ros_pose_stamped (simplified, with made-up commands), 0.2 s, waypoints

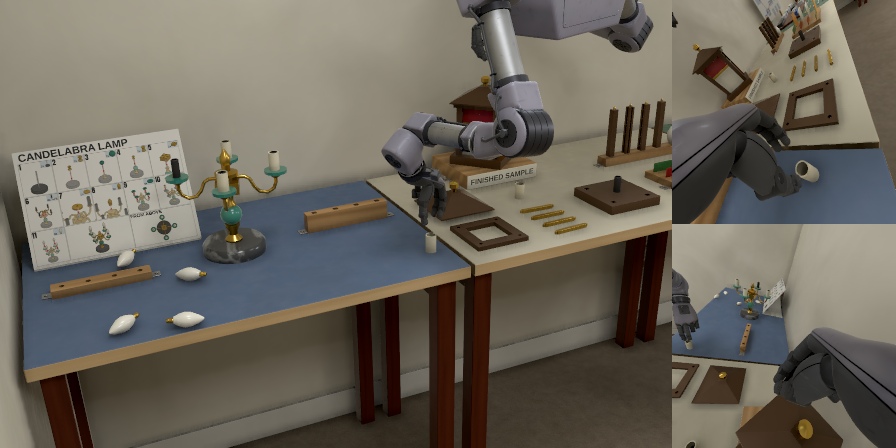R 395 -255 376, -21 25 -94, 66 75 5, 0, tips 15 41 124, 21 52 125, 5 49 125, -12 41 60, -27 39 55. L 177 211 93, 0 0 -100, -21 98 0, 43, tips 15 -18 124, 23 -76 125, 5 -75 125, -11 -40 66, -27 -38 59. Base. Camera -996 1482 831, 71 -58 -40, -65 -75 -5
right_pose: {position: {x: 0.3949, y: -0.2555, z: 0.3760}, orientation: {x: -0.344, y: -0.924, z: -0.082, w: 0.146}}
right_gripper: {position: 0.0000}
right_thumb: {thumb_x: 0.0149, thumb_y: 0.0412, thumb_z: 0.1240}
right_index: {index_x: 0.0208, index_y: 0.0516, index_z: 0.1252}
right_middle: {middle_x: 0.0050, middle_y: 0.0490, middle_z: 0.1248}
right_ring: {ring_x: -0.0116, ring_y: 0.0414, ring_z: 0.0602}
right_little: {little_x: -0.0273, little_y: 0.0386, little_z: 0.0550}
left_pose: {position: {x: 0.1768, y: 0.2111, z: 0.0931}, orientation: {x: -0.108, y: 0.994, z: 0.002, w: 0.002}}
left_gripper: {position: 0.0427}
left_thumb: {thumb_x: 0.0152, thumb_y: -0.0178, thumb_z: 0.1243}
left_index: {index_x: 0.0231, index_y: -0.0756, index_z: 0.1252}
left_middle: {middle_x: 0.0050, middle_y: -0.0754, middle_z: 0.1251}
left_ring: {ring_x: -0.0113, ring_y: -0.0399, ring_z: 0.0658}
left_little: {little_x: -0.0271, little_y: -0.0378, little_z: 0.0592}
base: {forward: 0.0000, left: 0.0000, turn_left: 0.000}

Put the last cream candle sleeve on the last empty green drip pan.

right_pose: {position: {x: 0.3949, y: -0.2565, z: 0.3753}, orientation: {x: -0.347, y: -0.923, z: -0.080, w: 0.144}}
right_thumb: {thumb_x: 0.0149, thumb_y: 0.0446, thumb_z: 0.1225}
right_index: {index_x: 0.0208, index_y: 0.0493, index_z: 0.1245}
right_middle: {middle_x: 0.0050, middle_y: 0.0487, middle_z: 0.1239}
right_ring: {ring_x: -0.0115, ring_y: 0.0414, ring_z: 0.0603}
right_little: {little_x: -0.0273, little_y: 0.0386, little_z: 0.0551}
left_pose: {position: {x: 0.1768, y: 0.2111, z: 0.0531}, orientation: {x: -0.109, y: 0.994, z: 0.001, w: 0.000}}
left_gripper: {position: 0.0432}
left_thumb: {thumb_x: 0.0153, thumb_y: -0.0178, thumb_z: 0.1243}
left_index: {index_x: 0.0233, index_y: -0.0760, index_z: 0.1252}
left_ring: {ring_x: -0.0114, ring_y: -0.0399, ring_z: 0.0659}
left_little: {little_x: -0.0274, little_y: -0.0377, little_z: 0.0593}
base: {forward: -0.0001, left: 0.0006, turn_left: 0.000}
